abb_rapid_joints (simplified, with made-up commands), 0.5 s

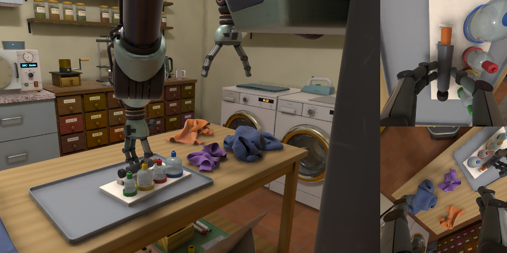R joints 61 -22 47 -11 -110 -74, 642 -27 341, 0 0 -100, 0 100 0, 126, tips 0 -75 146, 12 74 147, -12 74 147. L joints 35 3 47 5 -84 38, 580 264 61, -4 -3 -100, -76 -64 5, 21, tips 0 21 145, 12 -18 147, -12 -18 146. Torso joints 886. Base. Camera -309 260 429, 95 -17 -27, -17 -99 2
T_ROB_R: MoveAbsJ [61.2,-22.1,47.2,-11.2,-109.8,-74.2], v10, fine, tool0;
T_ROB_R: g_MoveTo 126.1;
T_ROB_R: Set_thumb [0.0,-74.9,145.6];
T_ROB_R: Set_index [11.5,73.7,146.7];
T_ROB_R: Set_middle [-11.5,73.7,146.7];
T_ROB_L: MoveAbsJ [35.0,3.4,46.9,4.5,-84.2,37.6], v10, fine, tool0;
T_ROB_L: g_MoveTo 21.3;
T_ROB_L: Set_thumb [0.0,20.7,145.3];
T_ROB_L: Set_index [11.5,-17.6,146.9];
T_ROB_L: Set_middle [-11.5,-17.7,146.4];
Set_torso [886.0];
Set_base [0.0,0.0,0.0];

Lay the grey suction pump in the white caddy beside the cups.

T_ROB_R: Set_index [11.5,73.6,146.8];
T_ROB_R: Set_middle [-11.5,73.6,146.8];
T_ROB_L: MoveAbsJ [36.2,3.3,42.9,4.5,-81.4,37.4], v40, fine, tool0;
T_ROB_L: g_MoveTo 6.1;
T_ROB_L: Set_thumb [0.0,-1.0,135.8];
T_ROB_L: Set_index [11.5,0.4,140.0];
T_ROB_L: Set_middle [-11.5,-1.8,139.7];
Set_base [0.1,0.0,0.0];
